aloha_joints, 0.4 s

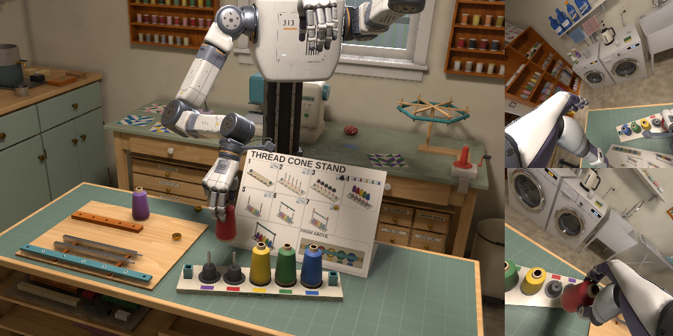R joints 20 31 -27 101 5 -85 60, 562 -293 196, 0 0 -100, 84 -55 0, 40, tips 15 17 124, 24 73 125, 6 72 125, -10 42 56, -22 42 51. L joints 111 2 -77 78 72 -98 73, 558 -96 635, 0 0 -100, -100 0 0, 96, tips 15 12 123, 21 -106 124, 4 -106 125, -13 -107 122, -28 -104 102. Torso joints 925. Base. Camera 1734 -420 840, -90 15 -40, 16 99 2
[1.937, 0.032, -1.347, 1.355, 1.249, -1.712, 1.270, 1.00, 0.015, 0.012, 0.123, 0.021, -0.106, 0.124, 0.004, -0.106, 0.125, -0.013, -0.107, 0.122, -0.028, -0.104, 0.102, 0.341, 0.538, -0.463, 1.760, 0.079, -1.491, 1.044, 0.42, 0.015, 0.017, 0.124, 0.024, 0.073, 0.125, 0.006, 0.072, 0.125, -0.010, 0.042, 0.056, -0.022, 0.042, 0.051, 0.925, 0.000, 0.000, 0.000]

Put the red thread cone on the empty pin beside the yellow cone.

[1.937, 0.031, -1.347, 1.357, 1.249, -1.713, 1.272, 1.00, 0.015, 0.012, 0.123, 0.021, -0.106, 0.124, 0.004, -0.106, 0.125, -0.013, -0.107, 0.122, -0.028, -0.104, 0.102, 0.463, 0.407, -0.497, 1.547, -0.019, -1.482, 1.107, 0.27, 0.016, 0.036, 0.121, 0.023, 0.064, 0.124, 0.006, 0.063, 0.123, -0.011, 0.042, 0.056, -0.021, 0.042, 0.051, 0.925, 0.000, 0.000, 0.000]
